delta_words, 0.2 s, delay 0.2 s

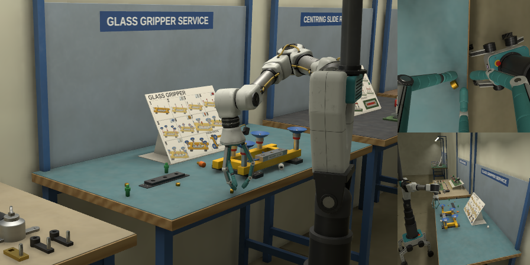R 142 589 1897, 14 99 -2, 34 -7 -94, 25, tips 0 -19 199, 16 9 199, -16 9 199. Base. Camera 618, 0 21 98, 100 -2 0

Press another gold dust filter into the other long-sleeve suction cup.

R right 3 down 17 near 3 ccw 1 close 14t500507500i493496500m507497500 B500500500
